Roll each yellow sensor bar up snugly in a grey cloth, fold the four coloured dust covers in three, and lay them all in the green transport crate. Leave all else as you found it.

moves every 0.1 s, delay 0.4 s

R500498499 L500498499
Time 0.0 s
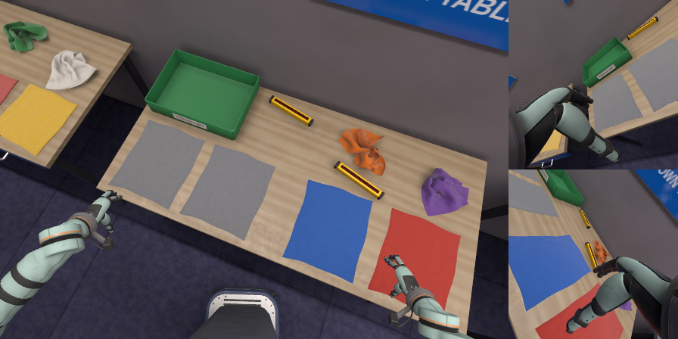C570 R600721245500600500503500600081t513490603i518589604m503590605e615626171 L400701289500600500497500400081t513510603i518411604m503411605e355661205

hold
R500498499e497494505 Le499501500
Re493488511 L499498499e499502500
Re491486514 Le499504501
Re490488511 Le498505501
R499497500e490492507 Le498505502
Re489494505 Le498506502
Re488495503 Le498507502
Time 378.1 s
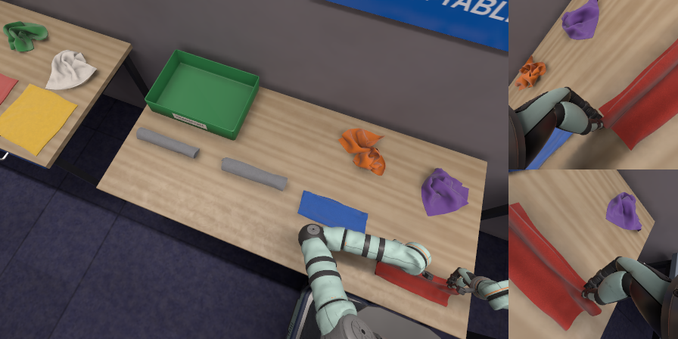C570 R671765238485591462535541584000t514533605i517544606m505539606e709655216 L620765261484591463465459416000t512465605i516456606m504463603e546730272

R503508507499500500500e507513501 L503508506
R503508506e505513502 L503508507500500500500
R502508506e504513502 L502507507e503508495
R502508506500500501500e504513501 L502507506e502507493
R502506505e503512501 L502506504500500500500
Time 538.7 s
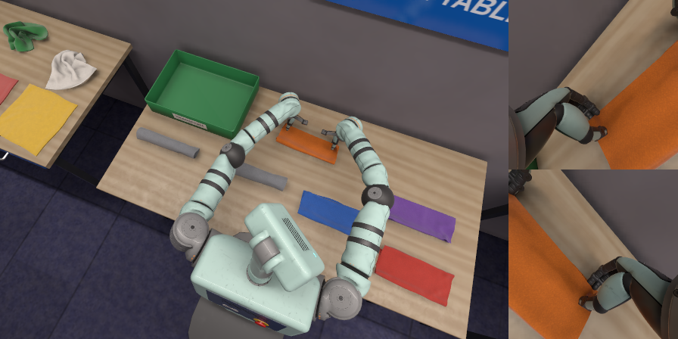C570 R586775376487593467536536586023t513521604i517557605m503557605e592705298 L539775399486593467464464414022t512478604i518443606m503443606e481728343

R500481500507500498500e504484496 L500483500507500497500
R499480497507500497500 L499481497507500497500
R498481495507500497500 L497481494507500497500
R497481493507500498500 L496482491507500497500
R496482490506500498500 L494483488506500497500
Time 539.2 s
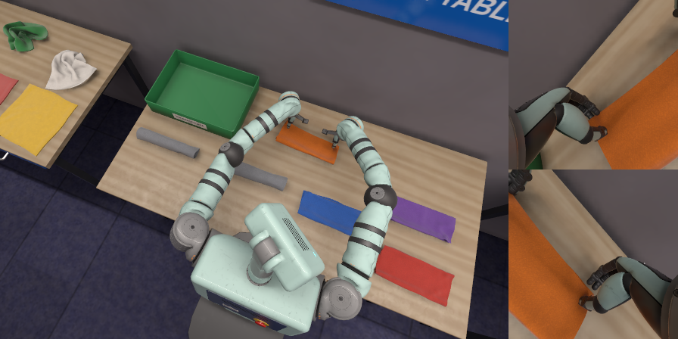C570 R586772377488595472537531588023t513521604i517557605m503557605e594702297 L540771400488595471464469412022t512478604i518443606m503443606e479727344

R495482487506500497500 L493482484506500497500
R494483485506500497500 L492483481506500498500
R494486486504500498500 L492487482504500498500
R495490488503500499500 L494490486502500499500
R497495493 L496495492
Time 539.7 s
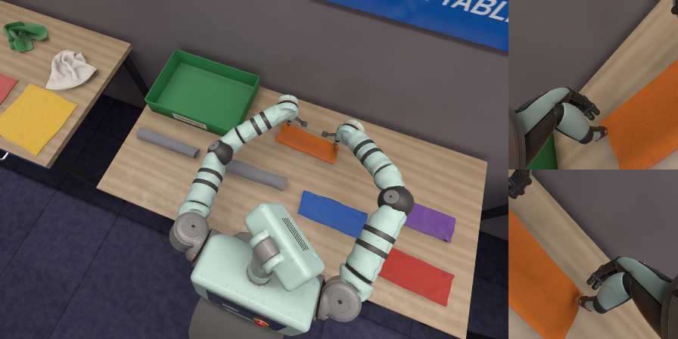C570 R585761374493599486538515591023t513521604i517557605m503557605e599687290 L538761397494599486462485409022t512478604i518443606m503443606e466731347

hold
hold
hold
hold
hold
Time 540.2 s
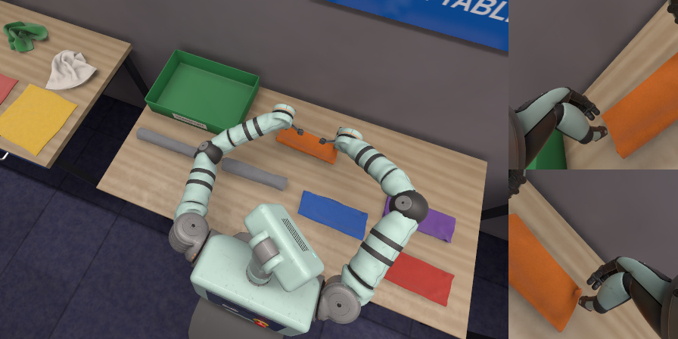C570 R583756369496600493539508592023t513521604i517557605m503557605e601681286 L535757390497600492462491408022t512478604i518443606m503443606e460732348

L500497499
L500498500
L500498500
hold
hold
hold
